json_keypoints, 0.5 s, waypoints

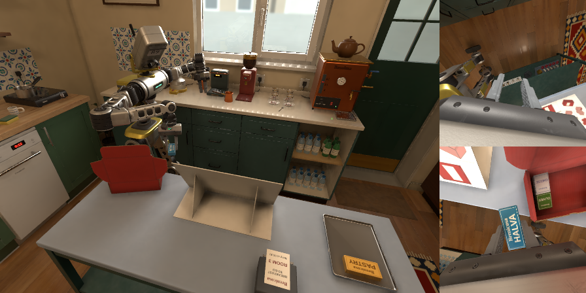R 332 -332 192, 9 -22 -97, -92 -39 1, 36. L 335 192 324, 17 -14 -98, 85 -48 22, 36. Base. Camera 784 -1167 800, -19 82 -54, 97 25 3
{"right": {"points": [321.7, -305.5, 308.0, 357.8, -321.3, 191.4, 306.7, -343.1, 191.7]}, "left": {"points": [314.3, 208.1, 441.1, 358.9, 178.2, 330.3, 311.3, 205.0, 318.0]}, "base": [0.0, 0.0, 0.000]}

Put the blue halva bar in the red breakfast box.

{"right": {"points": [322.4, -305.5, 308.0, 357.0, -321.9, 191.3, 308.6, -342.5, 191.6]}, "left": {"points": [315.1, 208.1, 440.9, 359.6, 178.1, 330.0, 311.9, 205.0, 317.8]}, "base": [-53.5, 0.0, 0.001]}
